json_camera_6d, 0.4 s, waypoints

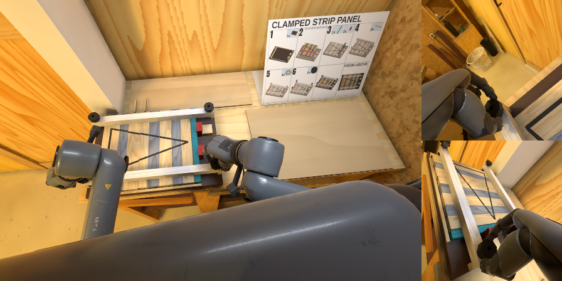R 19 66 614, -2 45 89, -73 -62 30, 17, tips 17 23 123, 26 69 124, 6 44 74, -13 40 66. L -379 108 593, 0 44 90, 100 -1 0, 16, tips 17 -25 123, 26 -71 124, 6 -44 74, -13 -40 66. Base. Head -12 63. Camera 676, 0 -45 -89
{"right": {"position": [0.019, 0.066, 0.614], "rotation": [-0.685, 0.645, -0.340, -0.729, -0.617, 0.297], "gripper": 0.017, "thumb": [0.017, 0.023, 0.123], "index": [0.026, 0.069, 0.124], "middle": [0.006, 0.044, 0.074], "ring": [-0.013, 0.040, 0.066]}, "left": {"position": [-0.379, 0.108, 0.593], "rotation": [-0.014, -0.899, 0.438, 1.000, -0.013, 0.004], "gripper": 0.016, "thumb": [0.017, -0.025, 0.123], "index": [0.026, -0.071, 0.124], "middle": [0.006, -0.044, 0.074], "ring": [-0.013, -0.040, 0.066]}, "base": [0.000, 0.000, 0.000], "head": [-0.209, 1.102]}

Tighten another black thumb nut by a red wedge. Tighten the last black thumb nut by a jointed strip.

{"right": {"position": [0.019, 0.069, 0.611], "rotation": [-0.984, 0.157, -0.087, -0.180, -0.884, 0.431], "gripper": 0.000, "thumb": [0.018, 0.034, 0.121], "index": [0.025, 0.059, 0.122], "middle": [0.006, 0.044, 0.070], "ring": [-0.013, 0.040, 0.062]}, "left": {"position": [-0.382, 0.110, 0.593], "rotation": [0.688, -0.657, 0.310, 0.726, 0.617, -0.304], "gripper": 0.001, "thumb": [0.017, -0.034, 0.121], "index": [0.025, -0.062, 0.122], "middle": [0.006, -0.044, 0.069], "ring": [-0.013, -0.040, 0.062]}, "base": [0.000, 0.000, 0.000], "head": [-0.211, 1.099]}
